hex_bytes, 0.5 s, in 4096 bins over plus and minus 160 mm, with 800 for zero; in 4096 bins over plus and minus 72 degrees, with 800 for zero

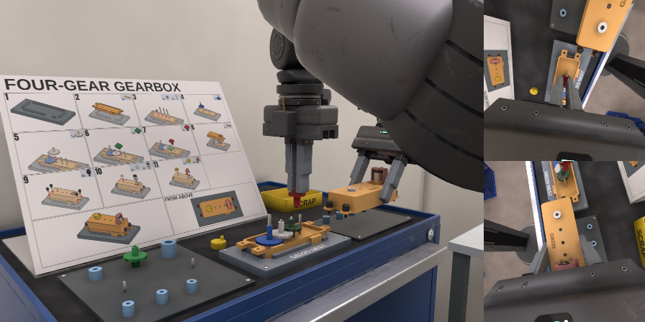R 220 160 706, -43 82 -38, -66 0 75, 53. L 87 130 631, 0 100 0, 66 0 -75, 7. Camera 229, 0 15 99, 100 0 0

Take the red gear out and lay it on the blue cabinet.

8008008008008008009907C74D489B800800800FF2
